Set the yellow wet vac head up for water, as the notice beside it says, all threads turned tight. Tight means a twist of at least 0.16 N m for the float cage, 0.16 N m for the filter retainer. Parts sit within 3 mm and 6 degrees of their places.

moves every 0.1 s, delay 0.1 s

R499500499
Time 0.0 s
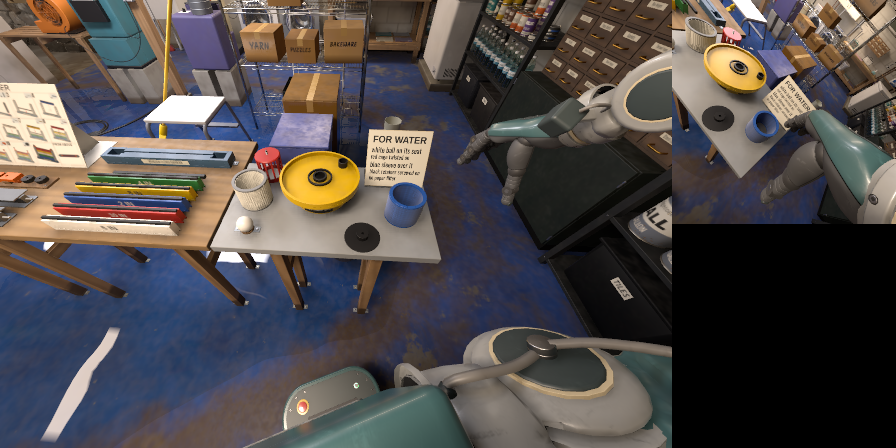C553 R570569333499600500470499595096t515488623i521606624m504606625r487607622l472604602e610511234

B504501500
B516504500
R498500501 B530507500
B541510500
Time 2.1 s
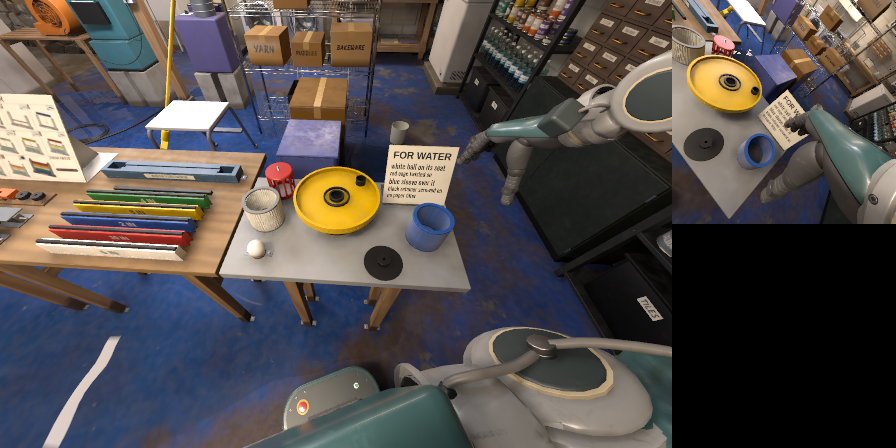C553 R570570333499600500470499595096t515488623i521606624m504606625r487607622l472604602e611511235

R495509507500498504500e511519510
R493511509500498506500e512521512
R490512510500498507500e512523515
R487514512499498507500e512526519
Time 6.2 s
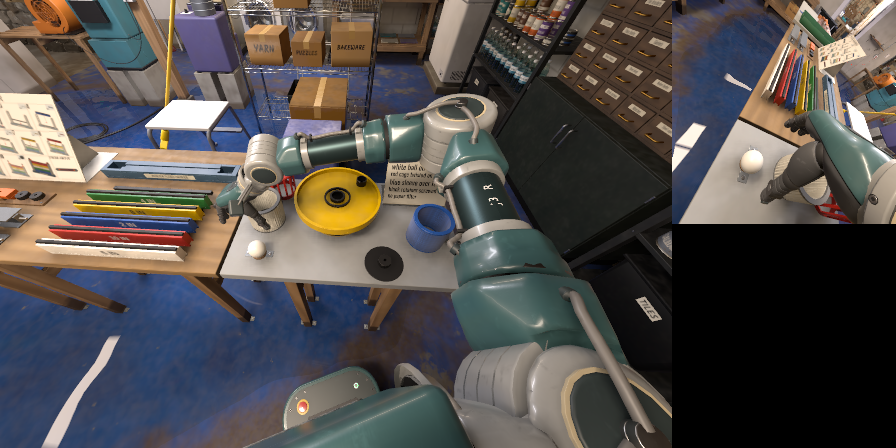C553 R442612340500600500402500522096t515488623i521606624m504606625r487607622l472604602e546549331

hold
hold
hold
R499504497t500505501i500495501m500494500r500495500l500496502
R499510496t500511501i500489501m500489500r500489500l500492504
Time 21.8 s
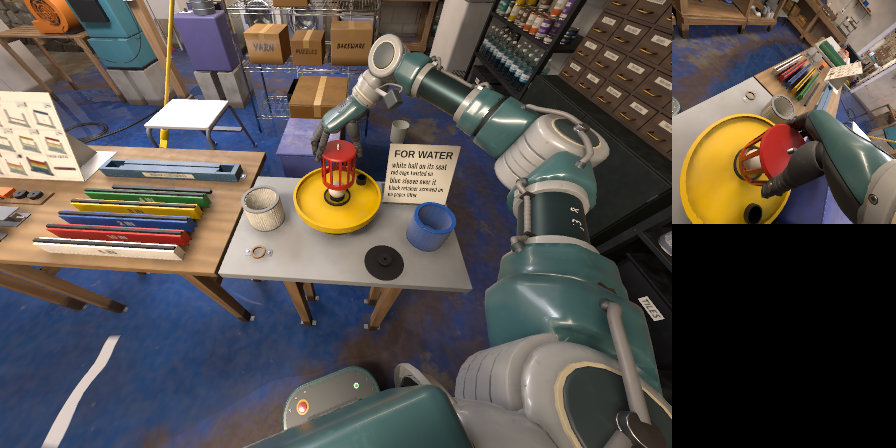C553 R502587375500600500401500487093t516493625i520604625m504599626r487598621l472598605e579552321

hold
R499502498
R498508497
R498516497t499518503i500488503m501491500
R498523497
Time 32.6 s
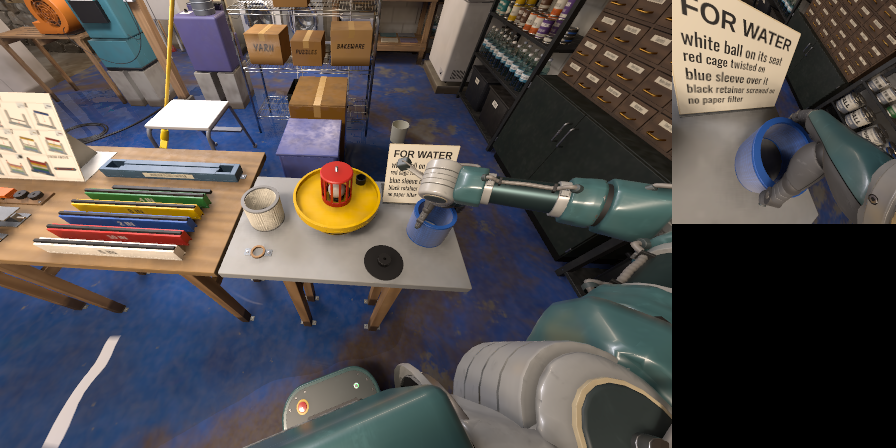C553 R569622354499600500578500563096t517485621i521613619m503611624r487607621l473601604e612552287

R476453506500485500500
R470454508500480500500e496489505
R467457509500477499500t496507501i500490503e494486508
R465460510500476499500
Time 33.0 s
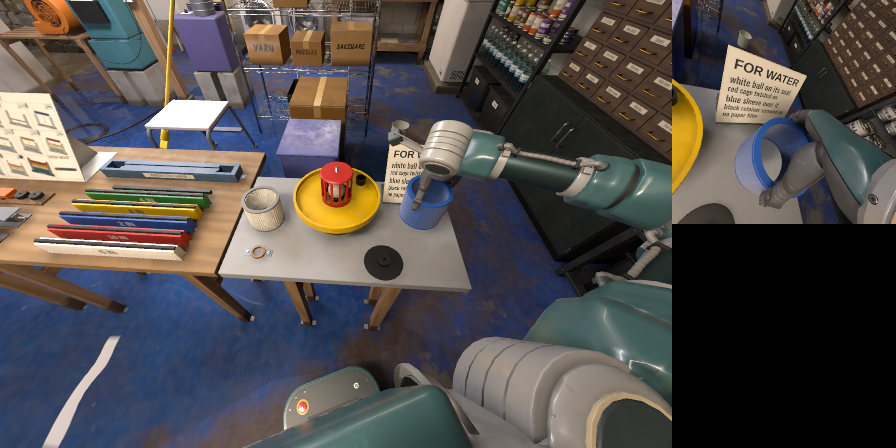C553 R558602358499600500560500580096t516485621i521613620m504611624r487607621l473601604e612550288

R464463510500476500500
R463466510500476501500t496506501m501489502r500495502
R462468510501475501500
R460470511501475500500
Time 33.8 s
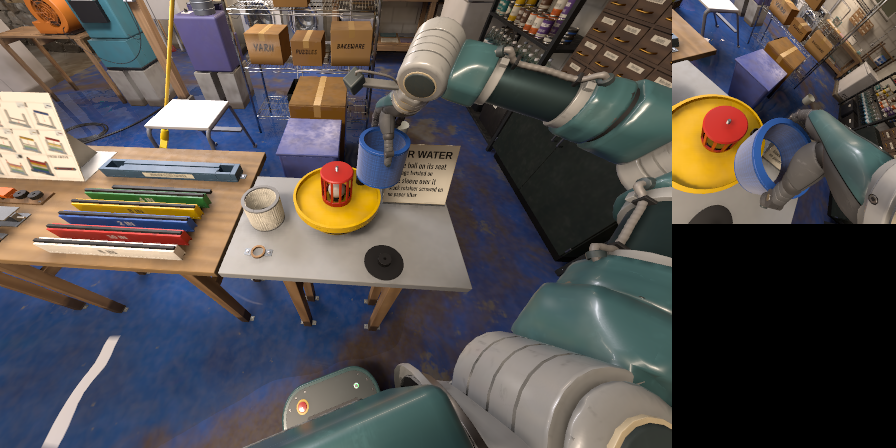C553 R525574368500600500489500599096t515484620i521611620m504610624r487606622l473601604e601537301

R453483513500479500500e473485521
R457490511500482501500e475491519
R465501509500486501500e479498516
R477508506501491500500
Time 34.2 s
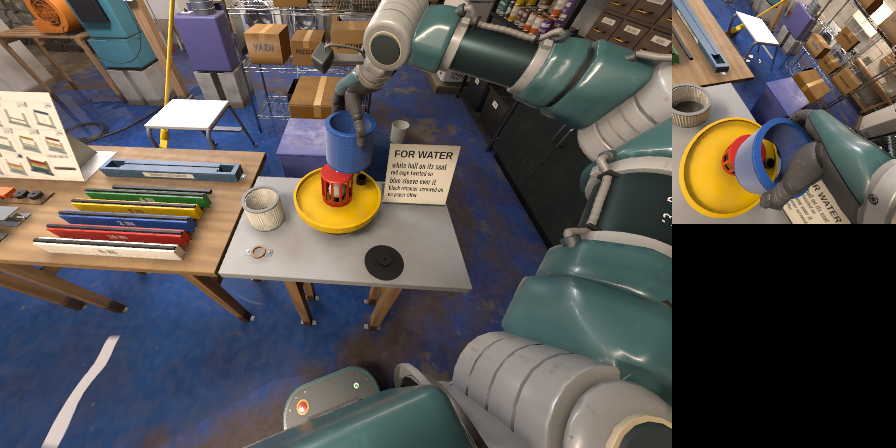C553 R506569374500600500460500592096t515484620i521611620m504610624r487606622l473601604e590531311

R489511502501495500500
R496508499500497501500
R499503498500499501500
hold
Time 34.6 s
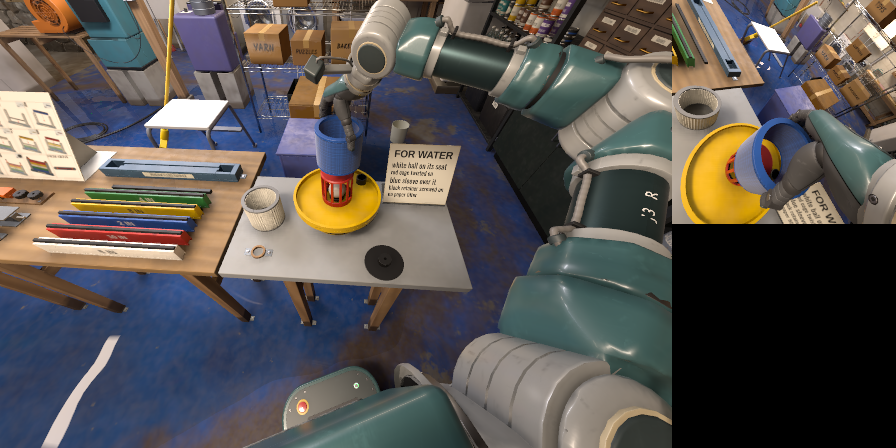C553 R501572375499600500453500588096t515484620i521611620m504610624r487606622l473601604e586532314

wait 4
Rt498506501i499492503r501496501
hold
hold
R498503498
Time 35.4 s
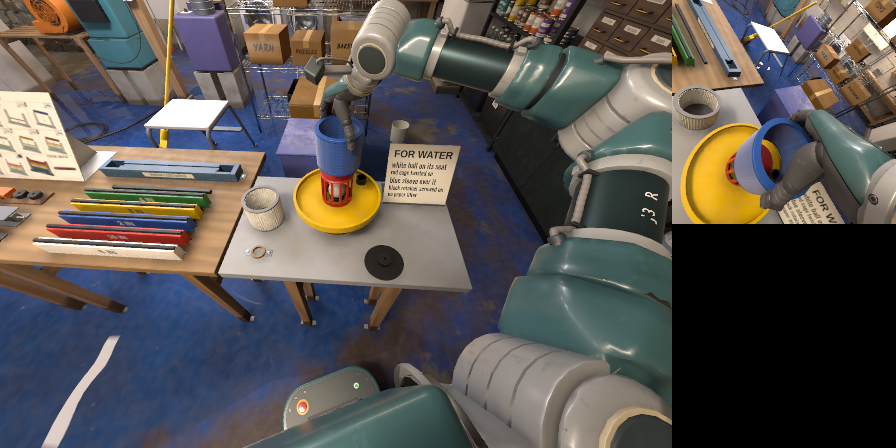C553 R501572375499600500454500589096t515483620i521611620m504609624r488606622l472602604e586532314

R497507498
R497510497
R497511497
R498510498
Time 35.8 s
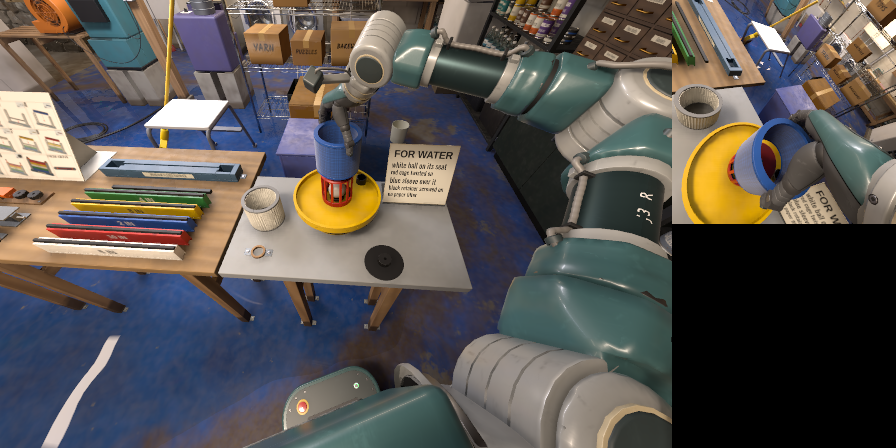C553 R501576375499600500454500589096t515483620i521610620m504609624r488606622l472602604e586533314

R499509498
R499509498
R499510499
R500514499
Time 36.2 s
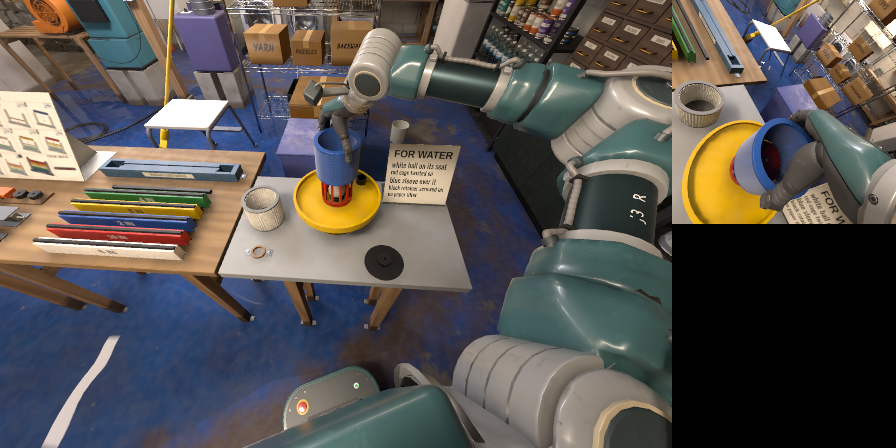C553 R500581375499600500454500589096t515483620i521610620m504609624r488606622l472602603e586535314

R500520499
R500526499e501507501
R499530498
R499530498
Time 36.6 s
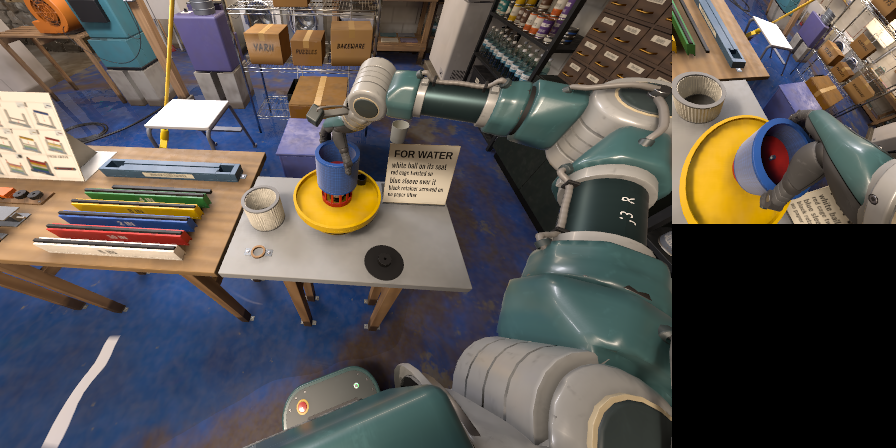C553 R500591375499600500454500589096t515483620i521610620m504609624r488606622l472602603e586538315

R499529499
R500523499
R500517498
R500510498
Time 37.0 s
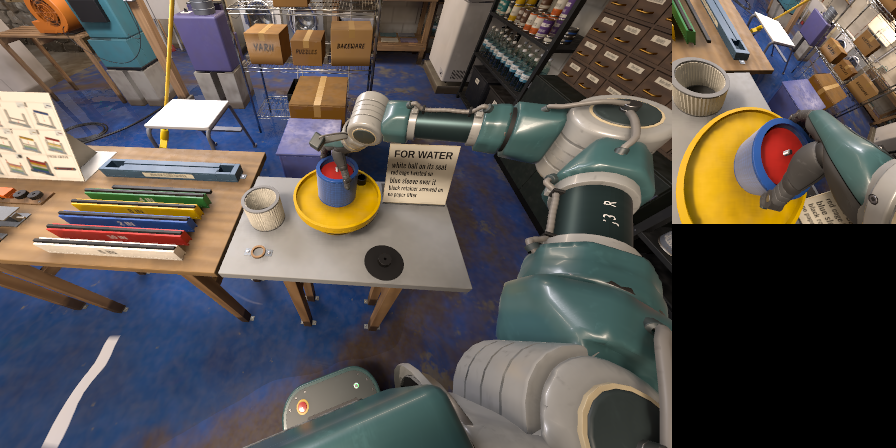C553 R500602375499600500454500589096t515483620i521610620m504609624r488606622l472602603e586543316

R499505499
R499503499
hold
hold
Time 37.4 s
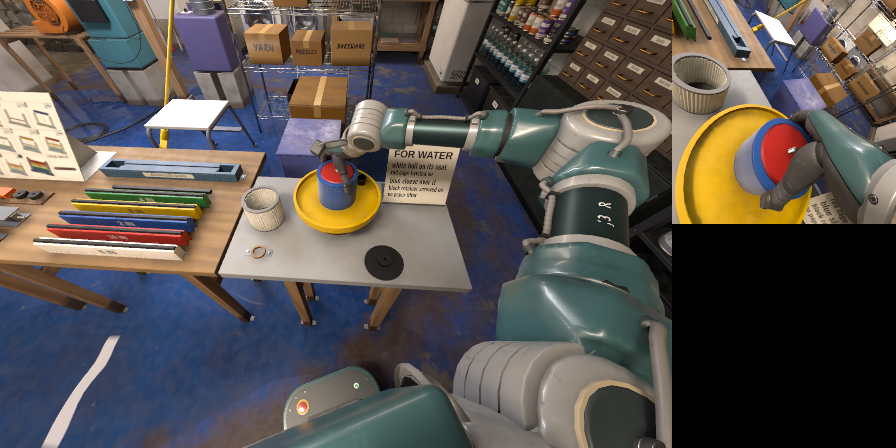C553 R500605375499600500454500589096t515483620i521610620m504609624r488606622l472602603e586544316

Rt498505501i500494502m500492501r501498501
R499497498t500502501i500498501m500497501r500499500l500501500
R499494498t500499500i500501500m500501500r500501500
R499489499500500499500t500499499i500501499m500501499r500501499
R500481499t499499499i500501499m500502499r500502499l500502499e499489499
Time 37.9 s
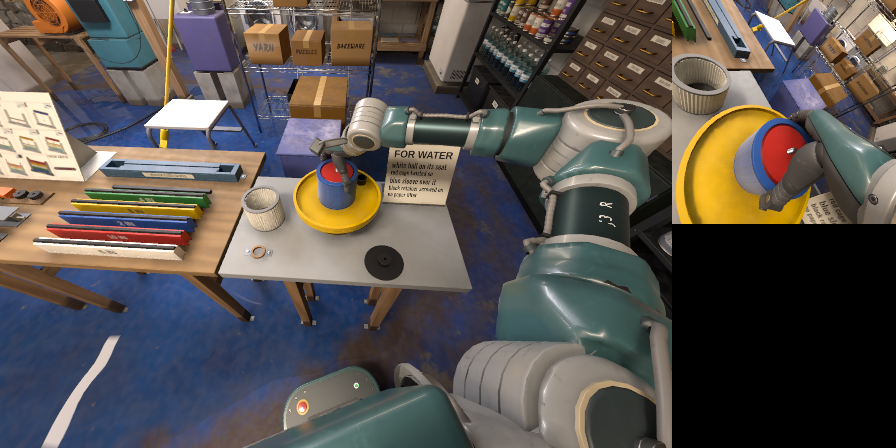C553 R500604375500600500454500589096t515481619i521613620m504610624r488607622l472603603e586544316

R499475499t499498499i500502498m500502498r500503498
R499477498t500495498i500507496m500507496r500508496l500506496
R499484499t499494497m500509493r500508495l500510492
R500492499r500508495
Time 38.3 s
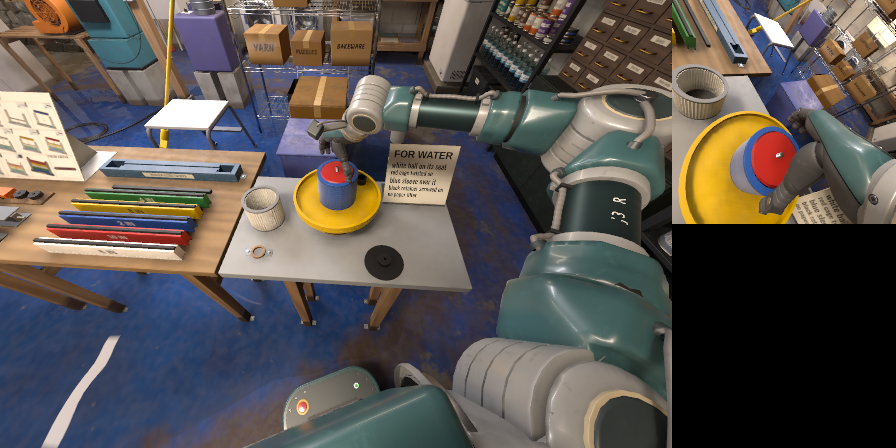C553 R500595375500600500454500589096t515477617i521617616m504616621r488613618l472607600e586540316

Rt498498498r500507495
Rt501499499
hold
R499499498t501502501i500499501m500497502r500497502l499495504
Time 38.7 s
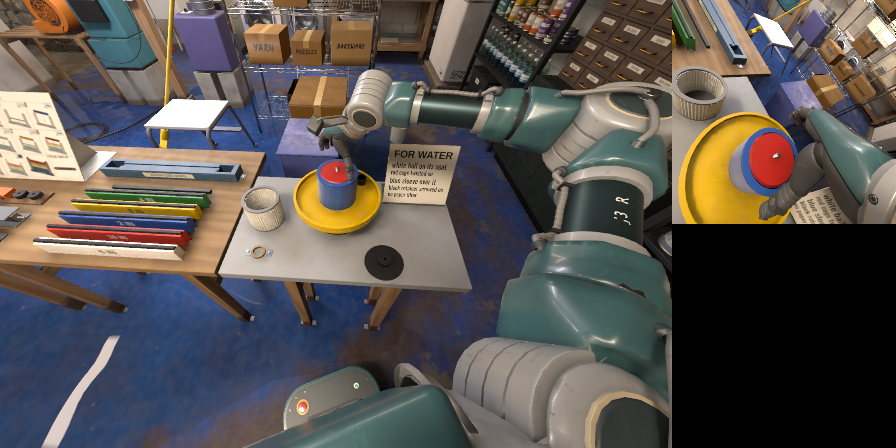C553 R500593375500600500454500589096t514474615i521619615m504621616r487621613l473612597e586539315

R501494497t501508505i500494505m500492506r500491506l499487508
R504490493t500512507i500490507m500488508r500488507l500486509
R512489482500498500500i500488507m500488506r500488506l500491505
R521491472500495500500t500507503i500487505m500487503r500489503l500497502
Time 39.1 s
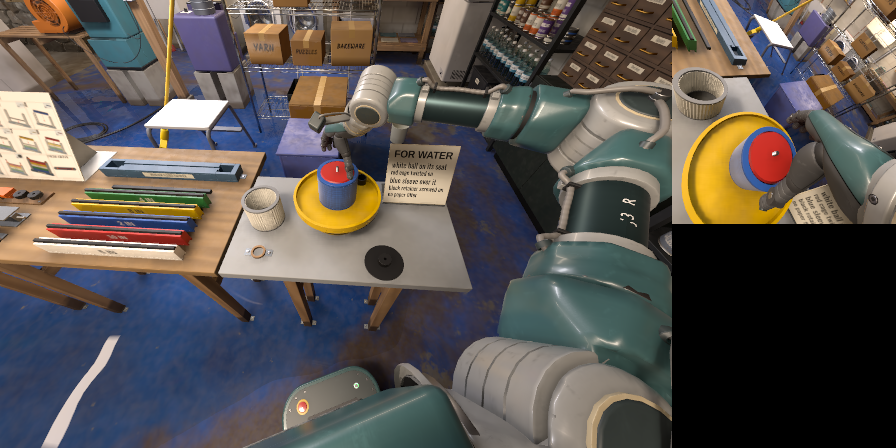C553 R502591373500600500453500589096t515483621i521612621m504611623r488610619l472598605e587539314

R528496463500489500500t500507503i500487503m500488501r500490502l500498501
R531502458500484500500t500510502m500489500r500489501l501493503
R531507458500481500500t500509501i500491500m500488500r500488500l501489503
R530510459500480500500t500508500i500489500m500487500r500489500l500489502
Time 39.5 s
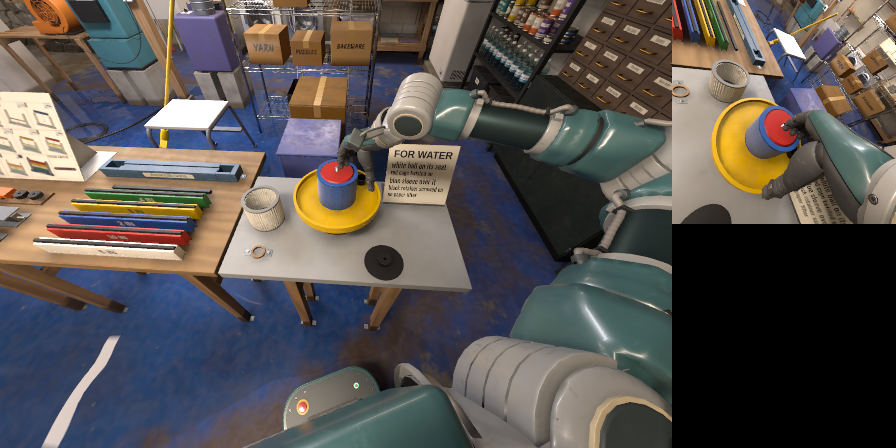C553 R514590357500600501438499578087t515494624i521597625m504595625r488596622l473592608e601543302

R528514461499479500500t500509500i500487500m500488500r500489500l500495500
R527517462499478500500t500513500i500494500m500495500r500495500l500497500
R526522464499477500500t500513500i500494500m500496500r500495500l500499500
R524527467500477499500t500502500i500497500m500499500r500496500
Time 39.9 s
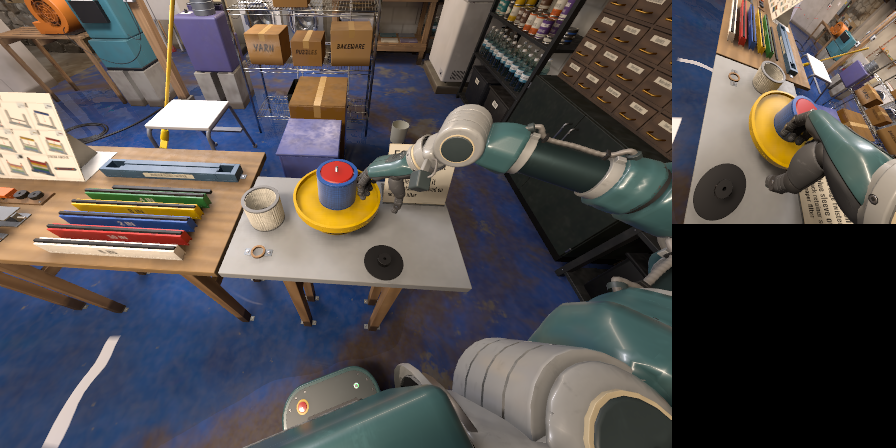C553 R527597341500600501416499555061t515507624i521584625m504583625r488584622l473583609e614550284

R519535474500478500500t500505500i500492500m500495500r500497500
R514542480499479500500t501500500i500499500m500500501
R509546488500480500500t500508500i500498500m500499500
R504546493500482499500t500501500i500502500m500501500
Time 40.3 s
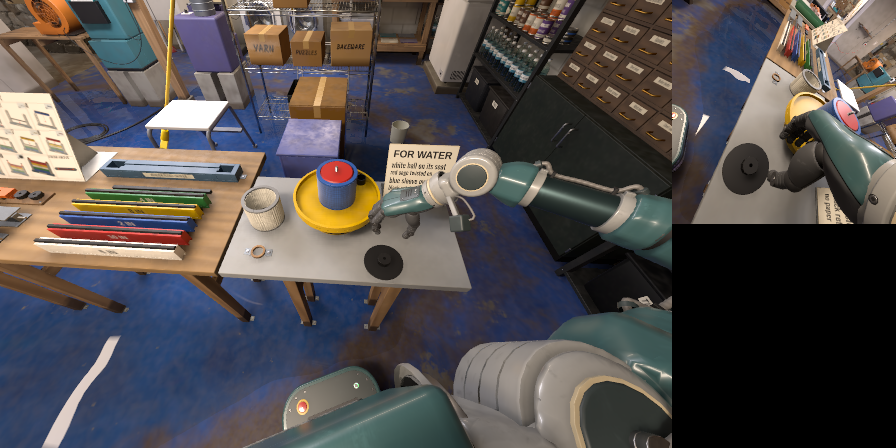C553 R535613331500600500403500525053t515512624i521579625m504580626r488581622l473583609e618554273

R501540496500486499500
R500531498500490500500
R500521499500494500500
R499512499501497500500
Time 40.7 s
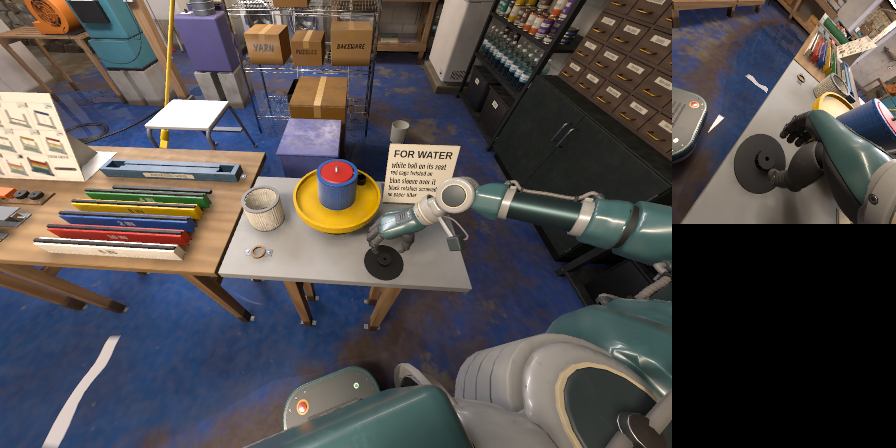C553 R535630329500600500400500506052t515513624i521580625m504581625r488581622l473583609e616555278

R499505499
hold
hold
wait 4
R500506498499500500500
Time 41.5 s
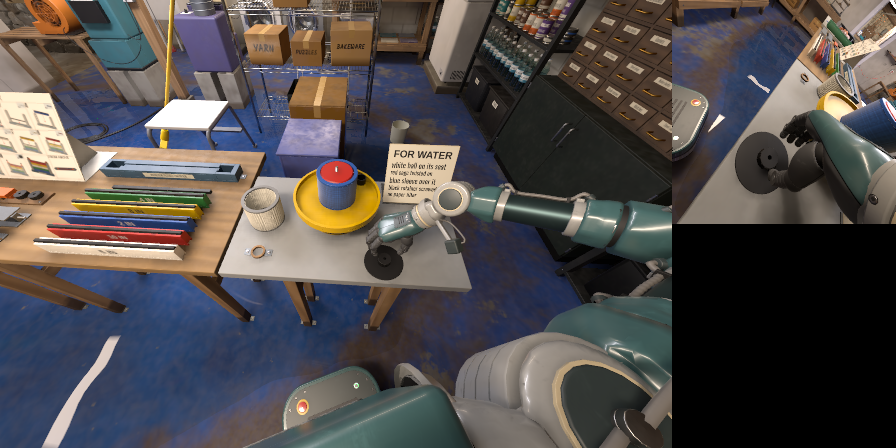C553 R535632330500600501400500505052t515513624i521580625m504581625r488581622l473583609e616555280

R500514497
R499521498
R499523499
R499519498
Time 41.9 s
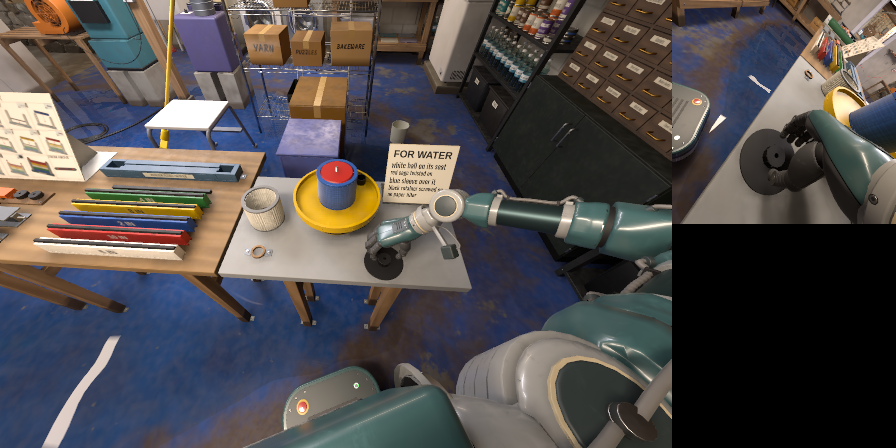C553 R535639329500600499400500505052t515513624i521580625m504581625r488581622l473583609e615556282

R500511498
R500504499
R499501499
hold
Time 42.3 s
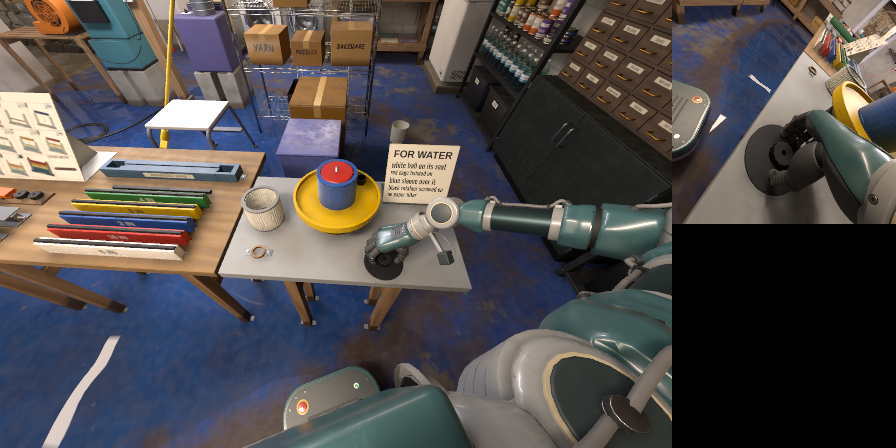C553 R536643329500600499400500505052t515513624i521580625m504581625r488581622l473583609e614556284

hold
Rt500503500i500497500m500497500r500497500l500498500
Rt500505500i500495500m500495500r500495500l500496500
Rt500505500m500495500r500495500l500496500
Rt500504500i500495500m500495500r500495500l500496500
Rt500504500i500495500m500495500r500495500l500496500
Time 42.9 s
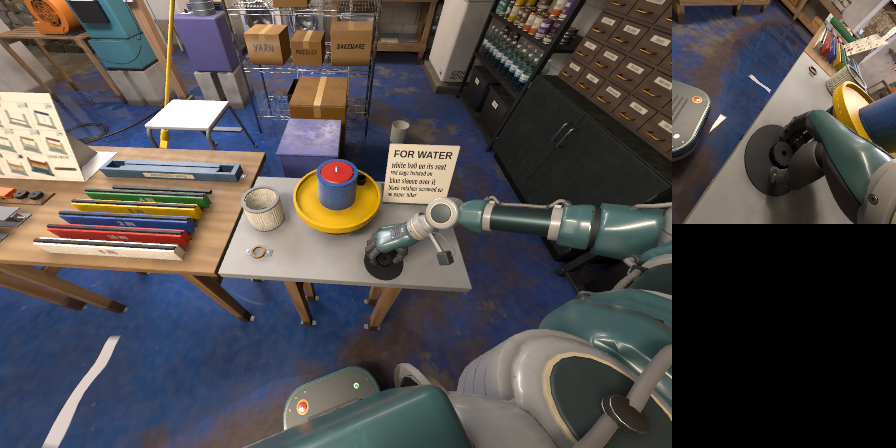C553 R535643329500600500400500505044t515517624i521576625m504576625r488577622l473579609e614556284

Rt500504500i500496500m500495500r500495500l500495500
Rt500504500i500496500m500495500r500495500l500495500
Rt500499500i500496500m500499500r500495500l500495500
Rt500499500i500496500r500494500l500495500
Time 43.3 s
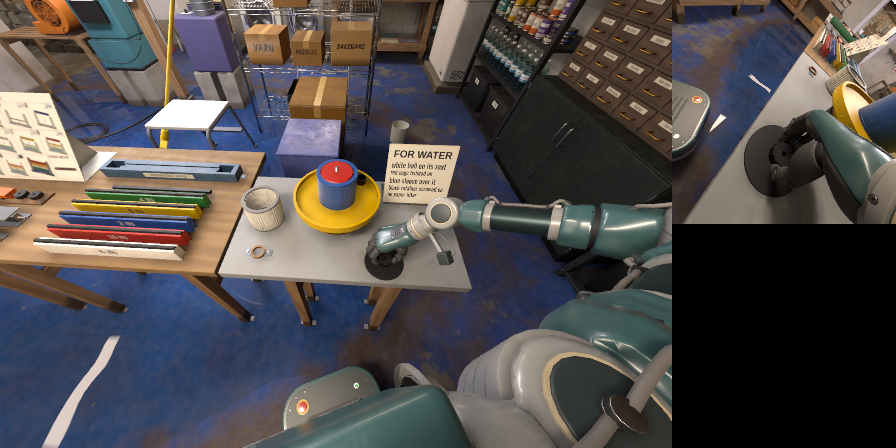C553 R535643329500600500400500505035t515521625i521571625m504571626r488570622l472573609e614556284

Rt500509498i500498499m500498499r500497500l500495500
Rt501518497i499495499m500495499
Rt501514497i499497499m500496499
R499498499t501513497i500494498m500495498
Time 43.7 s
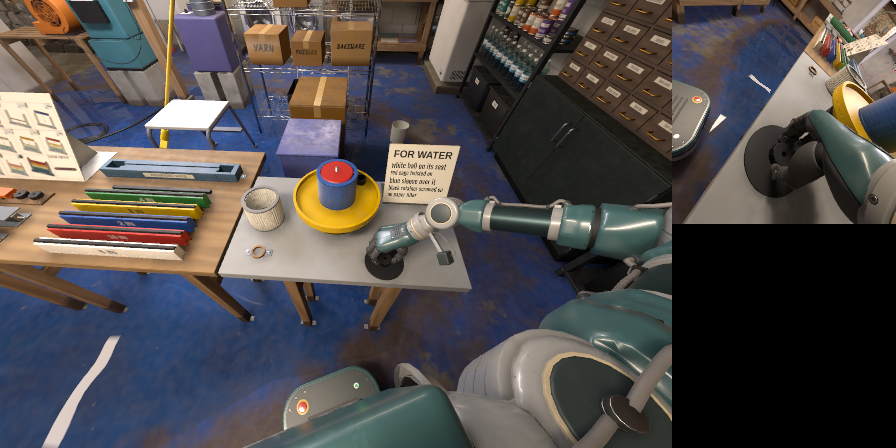C553 R535643329500600500400500505033t515522624i521570625m504571625r488566622l472567609e614556284

R499493499t501513497i500492498m500494498
R499484499
R498470500501500499500
R496457503
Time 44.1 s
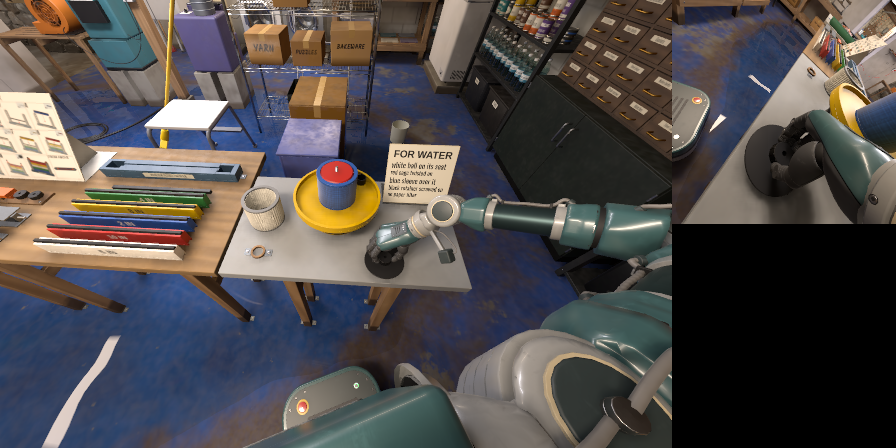C553 R535640329500600500400500505033t515523624i521570625m504571625r488566622l472567609e614556283

R493447507t501514497
R490441511t501517496i499491498m501493498
R485440517t501519495i499490498
R480442523t501520495m500492498
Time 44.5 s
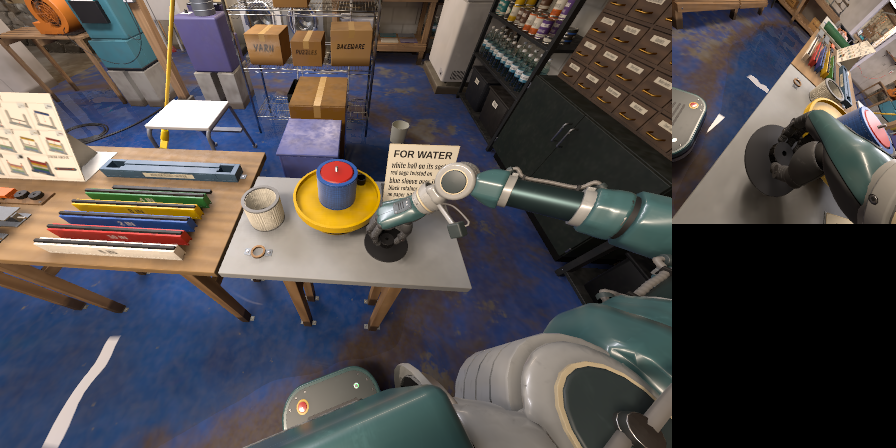C553 R533618333500600501400500505032t515523624i521570625m504571625r488566622l472567609e616554280

R476448530t501519495i500489498e482487532
R472453535e476483538
R468460540e471483541
R466467543e465485542
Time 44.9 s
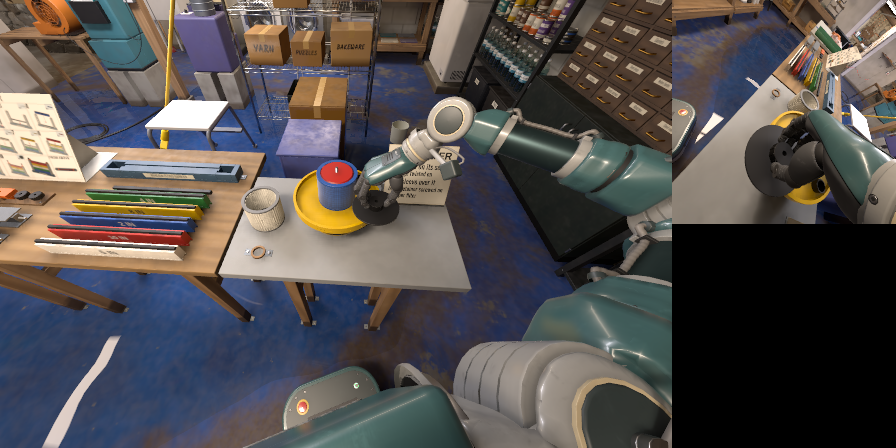C553 R523595345500600500400500505032t515524624i521570625m503571626r488566622l472567609e608549294

R465476544e461485540
R465484543e460489536
R470491537e464494529
R476498529e469496522
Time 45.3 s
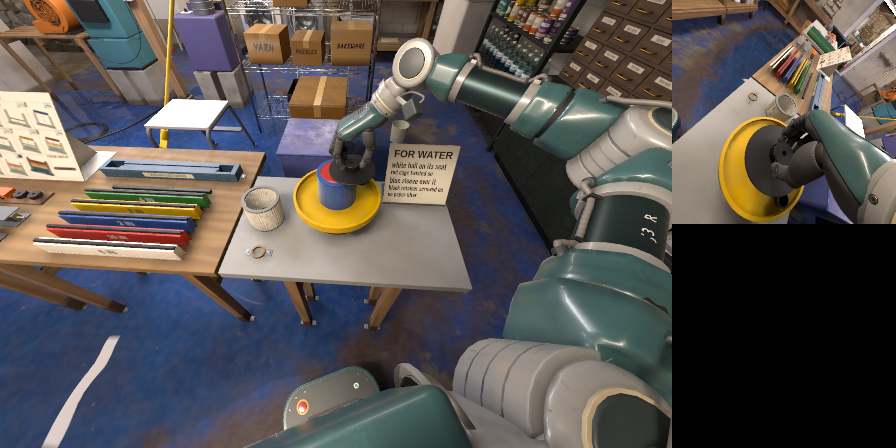C553 R508584365500600500400500504032t515524624i521570625m504571626r488566622l472567609e592542311

R485501519
R491503510
R496502503
hold
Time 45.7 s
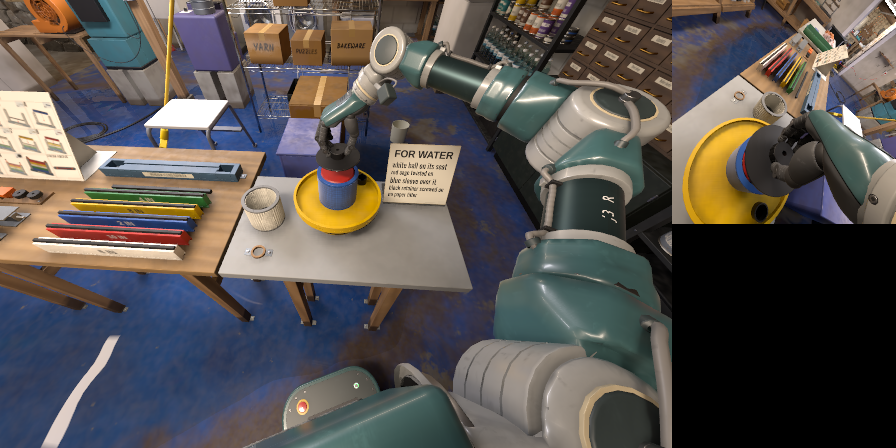C553 R501584374500600500400500504032t515524624i521570625m504571626r488566622l472567609e582541318

R500500499
hold
hold
hold
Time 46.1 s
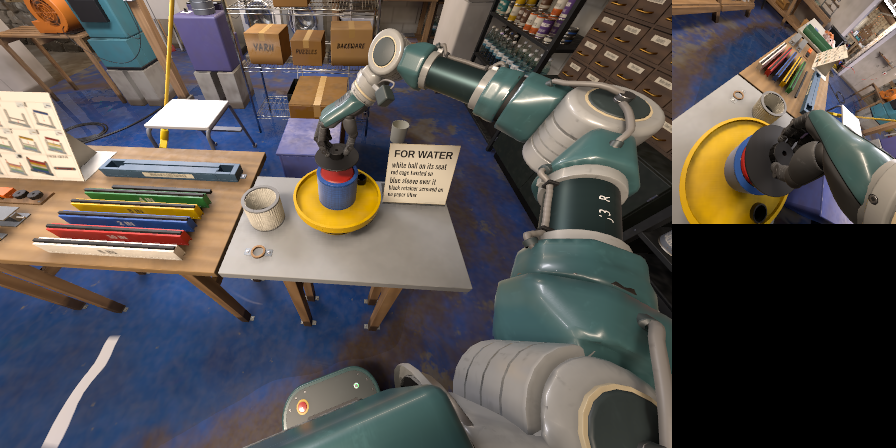C553 R501584375500600500400500504032t515524624i521570625m504571626r488566622l472567609e582541318

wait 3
R499502498
R500507497
R500512496
R500514497
